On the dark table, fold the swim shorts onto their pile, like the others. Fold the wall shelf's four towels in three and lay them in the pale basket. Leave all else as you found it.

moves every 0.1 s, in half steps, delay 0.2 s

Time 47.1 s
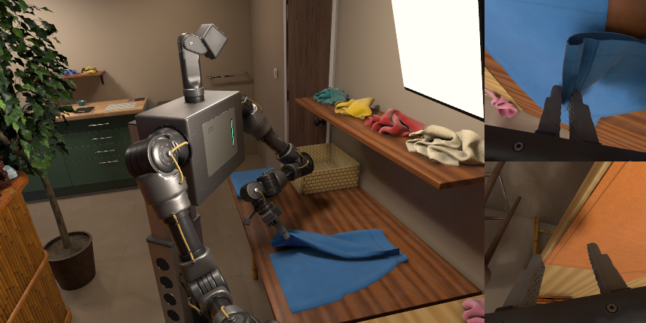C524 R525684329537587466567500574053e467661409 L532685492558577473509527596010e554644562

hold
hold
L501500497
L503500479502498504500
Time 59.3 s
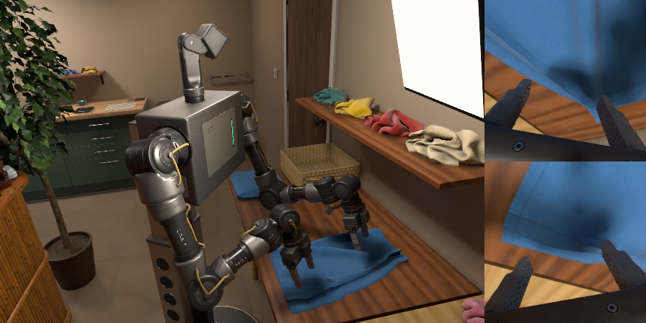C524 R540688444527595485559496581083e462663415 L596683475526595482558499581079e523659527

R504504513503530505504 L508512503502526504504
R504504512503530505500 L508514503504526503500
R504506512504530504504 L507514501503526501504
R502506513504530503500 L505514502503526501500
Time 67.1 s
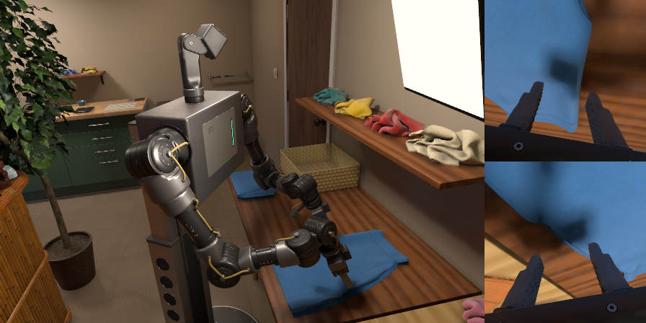C524 R573690442544590505503493600053e478660431 L573689503545589493504505600049e519661576

R523506511504474498500e526486503 L477510520497476499500
hold
hold
hold
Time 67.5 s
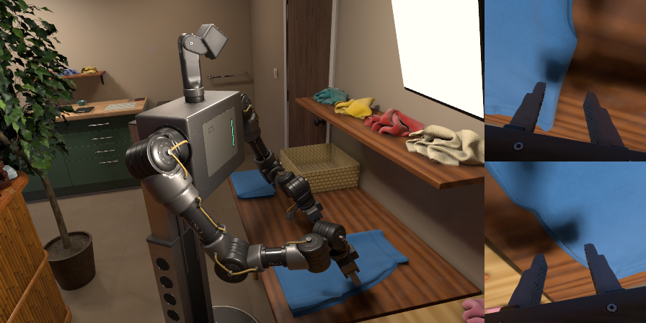C524 R579691445544589516482491598046e485656432 L568690509546589500484509598046e525657583

L498500501500500500500
L500500500
R502500499
hold
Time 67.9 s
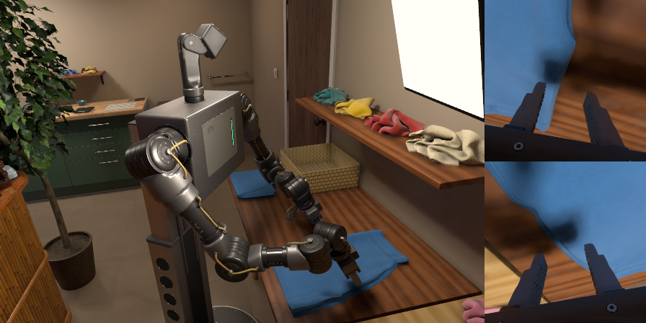C524 R579691445543588517481491598046e485656432 L568691509546589500483509598046e525657583

hold
hold
hold
R499514498500500500503 L502516486
R499530498498502501506 L504530471
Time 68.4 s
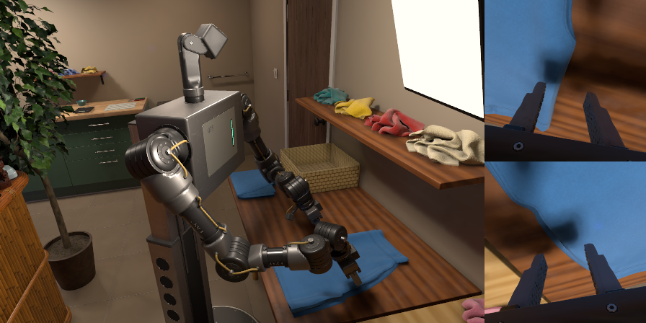C524 R579691445543589517481491598046e485656432 L568691509546589500483509598046e525657583

R499536498 L504536467
R500532500500502500500 L503532474
R498528501 L501528484
R498526501500502500500 L499524494
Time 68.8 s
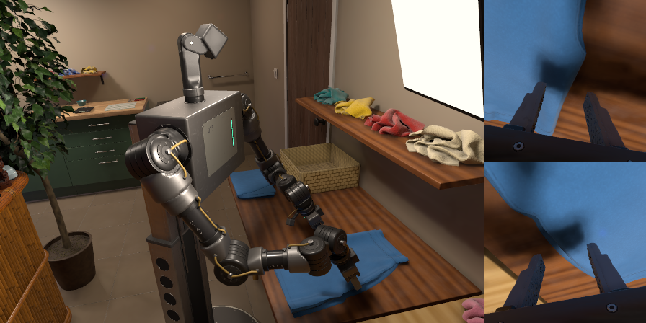C524 R579695444543589516482492598052e484657428 L568695504546589501483508598046e527657580

R498520501 L499522498
R500518500 L500520500
R500516500 L500516500
R500514500 L500512500
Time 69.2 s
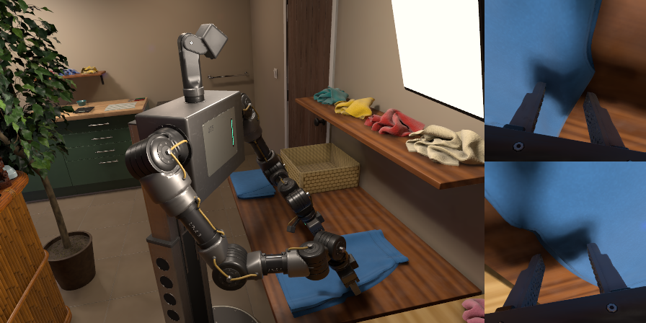C524 R579700445543589515483492598052e482657425 L568701502546589500483508598046e528657578

hold
R500502500
L500502500
hold
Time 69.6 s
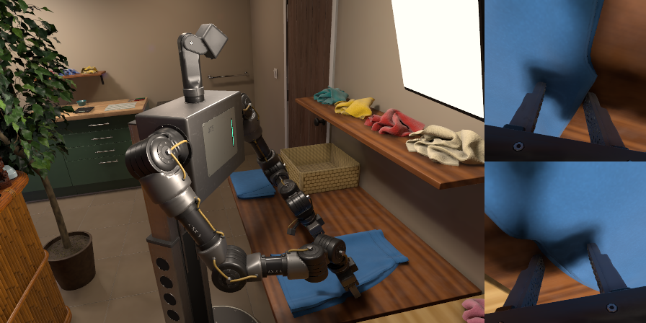C524 R579703445543589515483492598052e482657424 L568703502546589500483509598046e529656579

hold
R499500503500500500493 L501502497500500500492
R499500507500500500487 L502502495500500500490
R498500510 L500502491500500500490
R499500507500500500490 L501502493500500500490
R499502507500500500490 L501502493
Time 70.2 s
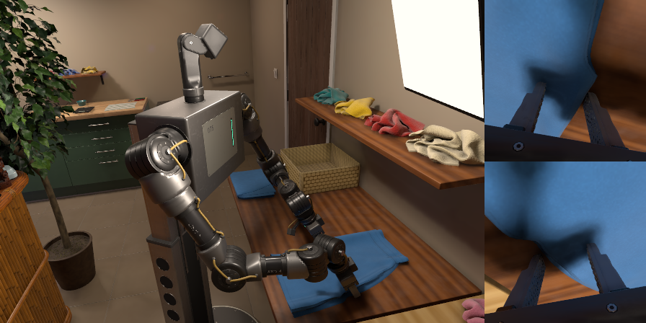C524 R578703445543589515483492598044e482657424 L568703502546589500483509598040e529656578

R500502509500500500490 L503502492500500500490
R498500510 L502502490500500500490
R499500507500500500493 L503502492500500500490
R499502507 L503502492
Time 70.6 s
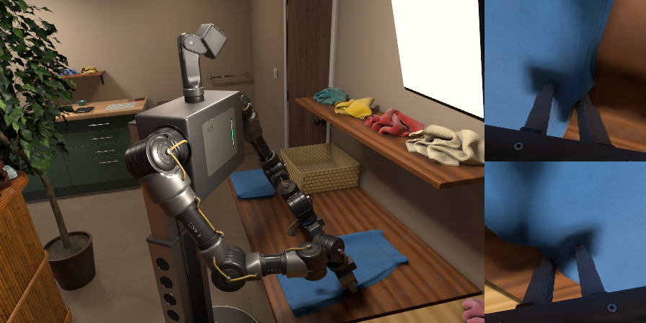C524 R578703447543589515483491598025e482657425 L569703500546589500483509598027e529657577

R499502507500500500493 L501502493501500502491
R499502507 L500502491501500502491
R499502507500500500495 L501504493500500500493
R498502510 L503504492
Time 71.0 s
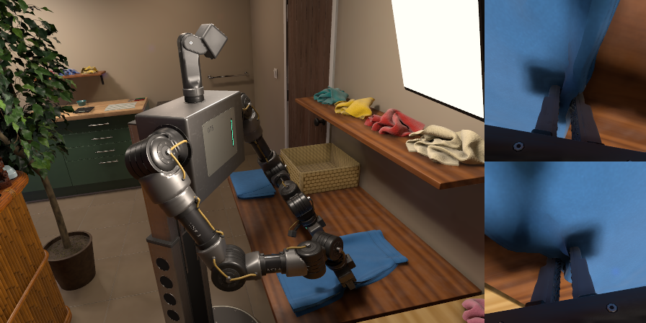C524 R578703448543589515483492598012e481658426 L569703499546589500483509598014e530657575

R498502510 L504504494
L502504495
hold
R500502500500500500496
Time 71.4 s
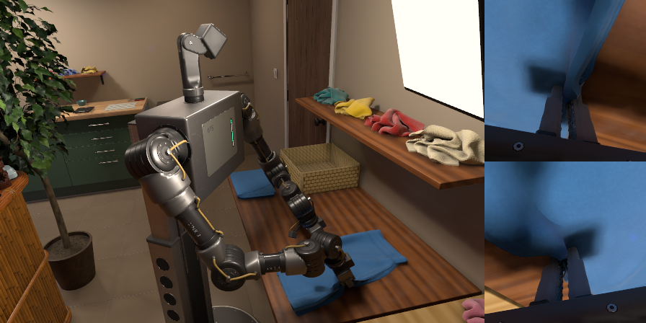C524 R578703450544589515483492598008e481658426 L569703498547589500483509598009e530657574

hold
hold
hold
hold
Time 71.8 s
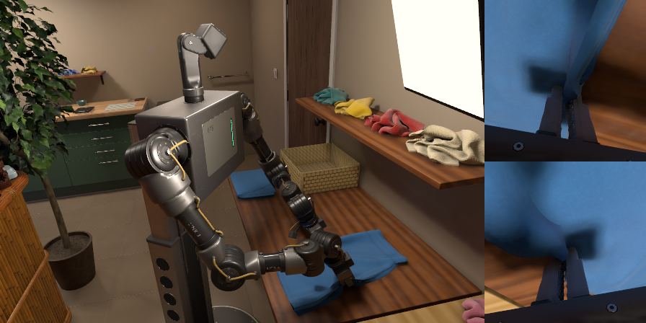C524 R578703450544589515483492598006e481658426 L569703497547589500483509598009e530657574

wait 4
Re507496488
Re515490468
R502504499e523482451
Re526476445
Re530472443
